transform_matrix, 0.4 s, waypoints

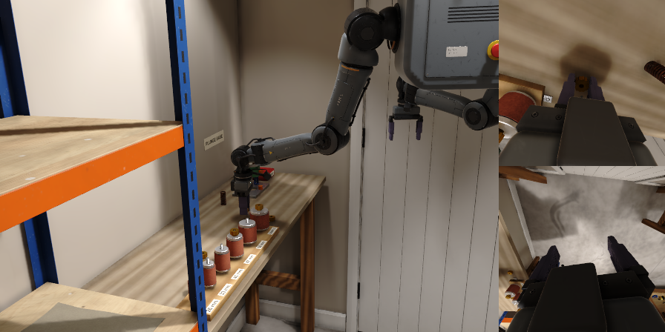R 535 8 255, 0 0 -100, 0 -100 0, 94. L 288 630 40, 0 0 -100, 99 -11 0, 27. Base. Camera -1302 432 668, 96 11 -27, 10 -99 -4
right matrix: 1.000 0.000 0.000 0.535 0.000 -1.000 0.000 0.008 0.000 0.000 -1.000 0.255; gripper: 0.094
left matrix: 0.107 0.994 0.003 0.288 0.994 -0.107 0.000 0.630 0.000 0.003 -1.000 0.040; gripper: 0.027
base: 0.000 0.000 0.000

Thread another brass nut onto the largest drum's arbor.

right matrix: 1.000 0.000 0.000 0.535 0.000 -1.000 0.000 0.008 0.000 0.000 -1.000 0.256
left matrix: -0.639 0.769 0.000 0.247 0.769 0.639 -0.003 0.624 -0.002 -0.002 -1.000 0.075; gripper: 0.015
